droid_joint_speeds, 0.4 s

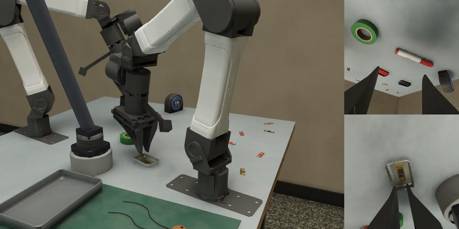R joints 81 -9 132 46 92 3, 97 -84 834, 7 19 -98, -98 22 -2, 18. L joints 42 -15 118 52 83 -11, 253 110 925, 24 -37 -90, 82 57 -2, 75. Camera -491 -579 1173, 78 54 -31, 57 -82 0

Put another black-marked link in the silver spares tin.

[-0.76, 0.08, -0.27, 0.24, -0.10, -0.64, 0.61, 0.00, 0.00, 0.00, 0.00, 0.00, 0.00, 0.00]
